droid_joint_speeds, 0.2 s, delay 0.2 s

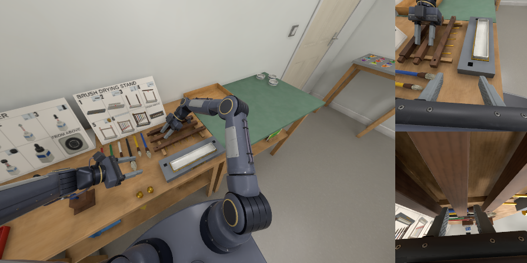R joints 13 60 20 63 12 65 77, 596 -61 895, -9 75 -65, -99 -12 0, 45. L joints -7 15 -19 126 60 48 41, 396 101 978, 24 -78 -57, -97 -23 -10, 64. Torso joints 491. Base. Camera 45 -32 1502, 60 -27 -75, -41 -91 0

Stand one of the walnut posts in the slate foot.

[0.00, 0.00, 0.00, 0.01, 0.00, -0.01, 0.00, 0.59, 0.00, 0.00, 0.00, 0.00, 0.00, 0.00, 0.00, 0.42, 0.000, 0.000, 0.000, 0.00]
